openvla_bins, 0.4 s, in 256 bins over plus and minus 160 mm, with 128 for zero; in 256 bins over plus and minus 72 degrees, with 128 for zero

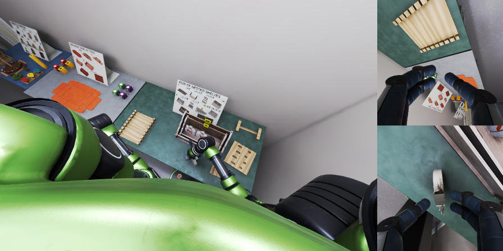R 36 216 873, 2 42 91, 92 -36 15, 31, tips 0 -25 145, 12 23 146, -12 24 146. L -501 3 775, -19 -10 98, -86 50 -11, 14, tips 0 16 145, 12 -16 147, -12 -15 147. Base. Camera 1021, 0 -42 -91

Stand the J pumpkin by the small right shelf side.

127 132 137 128 128 128 64 128 128 128 128 128 128 128 128 128 128 128 128 128 128 128 29 128 128 128 128 128 128 128 128 128 128 128 128
